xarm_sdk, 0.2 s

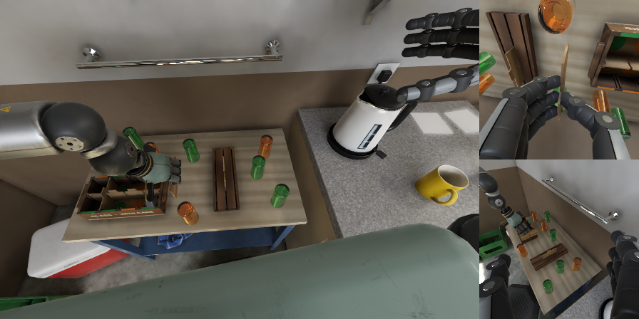R 353 -326 544, 57 69 -44, 79 -61 7, 126, tips 0 -75 145, 23 74 147, 0 74 147, -23 74 147. L 442 136 193, 31 -18 -93, 14 98 -14, 0, tips 0 9 144, 23 -6 146, 0 -6 146, -23 -6 146. Base. Camera 122 -14 706, 54 -10 -83, -19 -98 0
right.set_servo_cartesian([353.3, -326.5, 544.4, 171.5, -63.7, 60.1])
right.set_gripper_position(850)
right.move_thumb(0.0, -75.4, 145.1)
right.move_index(23.0, 73.7, 146.7)
right.move_middle(0.0, 73.7, 146.7)
right.move_ring(-23.0, 73.7, 146.7)
left.set_servo_cartesian([442.1, 135.8, 193.0, -171.4, 19.3, 174.8])
left.set_gripper_position(0)
left.move_thumb(0.0, 8.9, 144.1)
left.move_index(23.0, -5.6, 146.2)
left.move_middle(0.0, -5.6, 146.4)
left.move_ring(-23.0, -6.2, 145.7)
base.move(0.0, 0.0, 0.0)

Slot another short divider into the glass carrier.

right.set_servo_cartesian([353.1, -326.9, 544.3, 171.6, -63.7, 60.0])
right.move_thumb(0.0, -75.3, 145.1)
right.move_index(23.0, 73.6, 146.8)
right.move_middle(0.0, 73.6, 146.8)
right.move_ring(-23.0, 73.6, 146.8)
left.set_servo_cartesian([448.7, 186.9, 194.4, -171.5, 19.2, 174.4])
left.set_gripper_position(3)
left.move_thumb(0.0, -14.8, 130.3)
left.move_index(23.0, 5.9, 140.4)
left.move_middle(0.0, 7.5, 139.8)
left.move_ring(-23.0, 4.6, 140.9)
base.move(0.0, -0.1, 0.0)
